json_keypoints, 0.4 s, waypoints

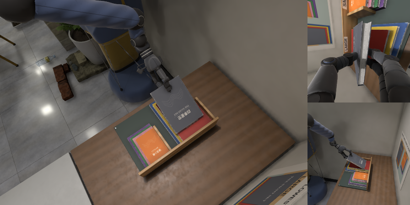R 761 -58 174, 81 1 -59, -59 0 -81, 13, tips 0 -12 173, 15 23 178, -15 23 178. Base. Camera 1161 -299 992, -41 16 -90, 55 83 -10
{"arm": {"points": [664.2, -59.3, 245.3, 770.7, -58.0, 187.5, 751.4, -57.9, 161.3], "thumb": [0.0, -12.0, 173.1], "index": [15.2, 22.9, 178.2], "middle": [-15.2, 23.1, 178.4]}, "base": [0.0, 0.0, 0.000]}

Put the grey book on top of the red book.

{"arm": {"points": [636.9, -57.9, 184.4, 734.0, -57.5, 113.3, 720.7, -57.5, 98.0], "thumb": [0.0, 2.7, 166.7], "index": [15.2, 2.3, 169.9], "middle": [-15.2, 3.5, 170.1]}, "base": [-0.1, 0.0, 0.000]}
